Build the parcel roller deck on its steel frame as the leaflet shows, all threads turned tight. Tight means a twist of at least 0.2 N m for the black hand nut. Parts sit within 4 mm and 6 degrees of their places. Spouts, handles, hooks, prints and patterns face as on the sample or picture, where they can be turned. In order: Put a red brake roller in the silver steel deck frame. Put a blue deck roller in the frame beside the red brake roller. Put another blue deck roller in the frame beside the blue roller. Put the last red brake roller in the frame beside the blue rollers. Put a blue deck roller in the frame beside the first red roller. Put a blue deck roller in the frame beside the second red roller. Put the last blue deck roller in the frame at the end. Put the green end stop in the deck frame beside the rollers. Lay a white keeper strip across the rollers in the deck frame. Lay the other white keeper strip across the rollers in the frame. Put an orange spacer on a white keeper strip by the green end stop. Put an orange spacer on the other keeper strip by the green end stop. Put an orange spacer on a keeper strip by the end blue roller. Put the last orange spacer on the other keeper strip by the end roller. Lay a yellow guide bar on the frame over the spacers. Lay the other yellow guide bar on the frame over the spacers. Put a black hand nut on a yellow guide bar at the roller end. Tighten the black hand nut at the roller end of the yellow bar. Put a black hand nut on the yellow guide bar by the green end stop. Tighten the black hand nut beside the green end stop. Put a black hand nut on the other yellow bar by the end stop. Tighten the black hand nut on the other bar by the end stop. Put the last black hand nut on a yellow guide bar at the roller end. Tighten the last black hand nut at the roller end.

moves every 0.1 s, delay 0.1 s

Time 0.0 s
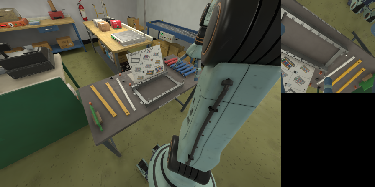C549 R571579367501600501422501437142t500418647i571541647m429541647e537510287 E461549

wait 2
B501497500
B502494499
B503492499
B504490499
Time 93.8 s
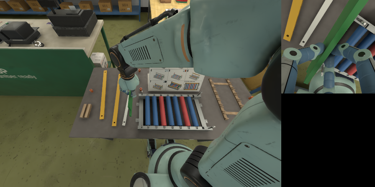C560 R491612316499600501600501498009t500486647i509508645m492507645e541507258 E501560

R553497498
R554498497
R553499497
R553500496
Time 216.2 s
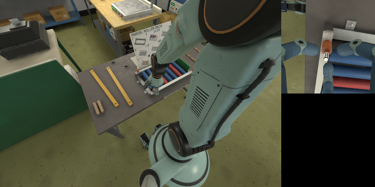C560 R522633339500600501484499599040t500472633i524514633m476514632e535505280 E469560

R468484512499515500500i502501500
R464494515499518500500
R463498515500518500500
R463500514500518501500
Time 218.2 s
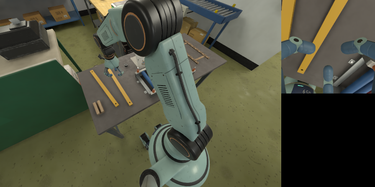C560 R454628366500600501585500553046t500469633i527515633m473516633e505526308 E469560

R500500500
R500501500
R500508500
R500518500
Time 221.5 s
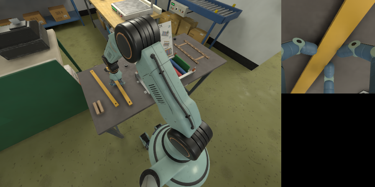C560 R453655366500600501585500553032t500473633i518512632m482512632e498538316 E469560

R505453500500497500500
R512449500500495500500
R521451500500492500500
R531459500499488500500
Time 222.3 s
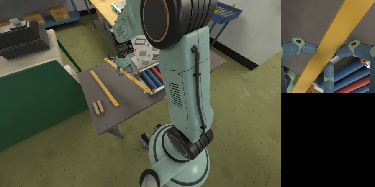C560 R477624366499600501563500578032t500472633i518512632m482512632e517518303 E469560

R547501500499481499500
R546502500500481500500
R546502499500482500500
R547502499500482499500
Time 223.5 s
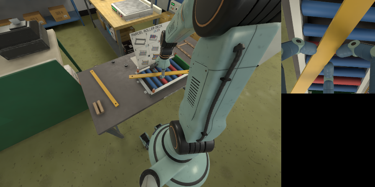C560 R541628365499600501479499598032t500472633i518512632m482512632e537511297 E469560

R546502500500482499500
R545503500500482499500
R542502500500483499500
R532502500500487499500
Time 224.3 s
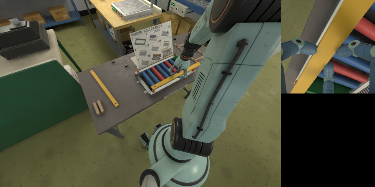C560 R565629364500600501449500586032t500472633i519511632m482512632e545512300 E469560

hold
hold
R499505500
R499509500
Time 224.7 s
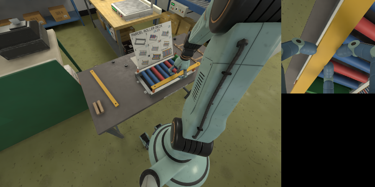C560 R565630364501600501449500586032t500472633i519511632m482512632e545512301 E469560

R500509500499500501500
R500507500t500507496m500495498
R500506500
R499505500
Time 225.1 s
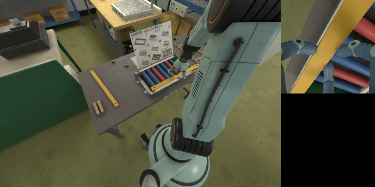C560 R564634364500600500449500586032t500472633i518511632m481512632e545513303 E469560

hold
R500500500
hold
hold
R500503500
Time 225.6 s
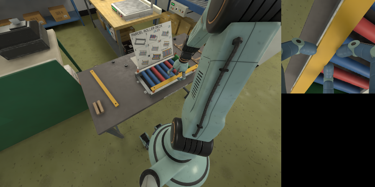C560 R564635365500600500449500586032t500472633i518511632m481512632e545514304 E469560

R500506500
R500506500
R500506500
hold
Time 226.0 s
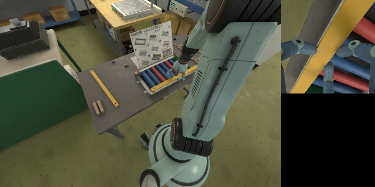C560 R564638365500600500449500586032t500472633i518511632m481512632e546515305 E469560

hold
hold
R500502500
R500504500t500506498i499496499m501496499
R500503500t500502499i500499499m500499499
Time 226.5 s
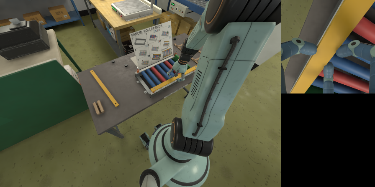C560 R564638365500600500449500586032t500472633i518511632m481512632e546515306 E469560

Rt500499500i501501500m499501500
Rt500497500i503501500m497502500
Rt500495500i505502500m495502500
Rt500495500i508504500m493503500
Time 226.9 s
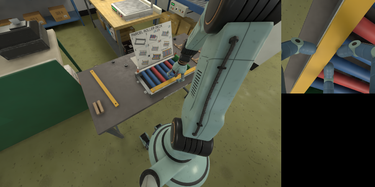C560 R564639365500600500449500586036t500470633i520513632m480513632e546515306 E469560

Rt500499499i506503500
hold
Rt500502500
hold
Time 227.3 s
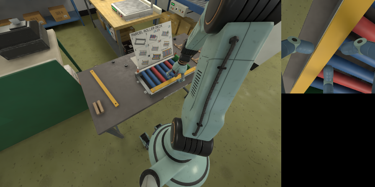C560 R564639365500600500449500586047t500468632i527516632m474516632e546515306 E469560

hold
R500491500t500501500
R498481500500501500500
R485476499500505500500
R470476498500509500500
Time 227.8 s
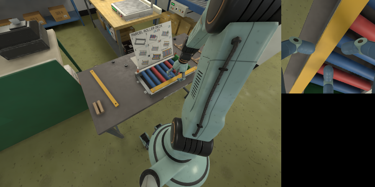C560 R563633365500600500451500587046t500469633i527516632m474516632e544513302 E469560

R457482498500512500500
R450491498499514500500
R447497498499515500500
R447499499500515500500
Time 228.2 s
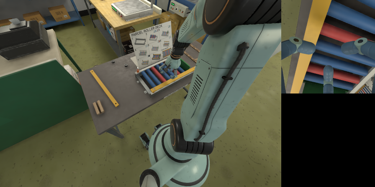C560 R544627364500600500468500595046t500469633i527516632m474516632e538510296 E469560

R446500498500515501500
R447501498500516501500
R447501498500516501500
R446501498500515501500
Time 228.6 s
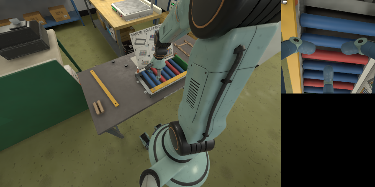C560 R520627363501600500491500600046t500469633i527516632m474516632e531511296 E469560

R446501498500515501500
R447501499500516501500
R447501499500516501500
R447501498500515501500
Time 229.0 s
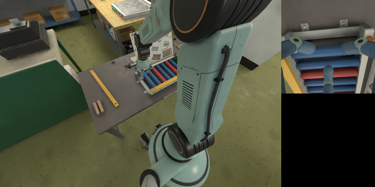C560 R497627362500600500515500599046t500469633i527516632m474516632e524514299 E469560

R447502498500515500500
R447502498500516500500
R446501498500516501500
R446501498501515501500
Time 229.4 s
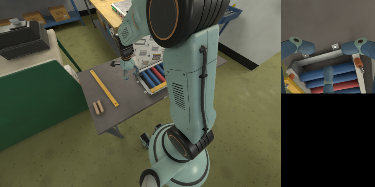C560 R470627361500600500541500591046t500469633i527516632m474516632e514519303 E469560

R447501498501515501500
R446501498500516501500
R447501498500516501500
R447501499500515500500
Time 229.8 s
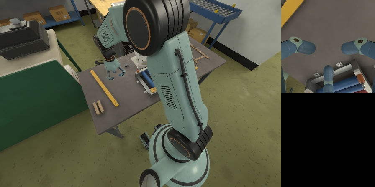C560 R449628361500600500559500581046t500469633i527516632m474516632e502527306 E469560

R448501499500514500500
R452502498501514501500
R463501498501511501500
R476500499500507501500
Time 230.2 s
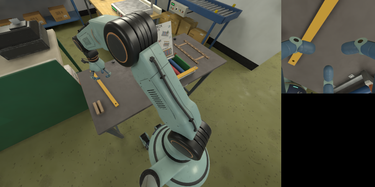C560 R428628360500600501575499567046t500469633i527516632m474516632e490537308 E469560

R488500500
hold
R500500500500500500500
R501500500
R501502500
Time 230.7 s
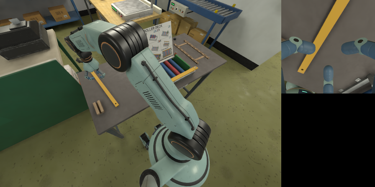C560 R423628360500600501577500563046t500469633i527516632m474516632e488540308 E469560

R500508500
R500517501
R500530501
R500540501
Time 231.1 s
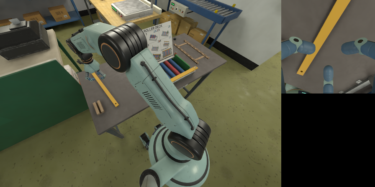C560 R423633360500600501577500563046t500469633i527516632m474516632e486542310 E469560

R499544501500501500500
R499543501
R500536501
R500526500
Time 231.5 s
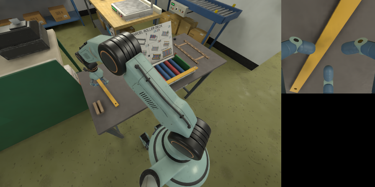C560 R423654361500600500578500563046t500469633i527516632m474516632e483551313 E469560

R500517500
R500511500
R500505500
hold
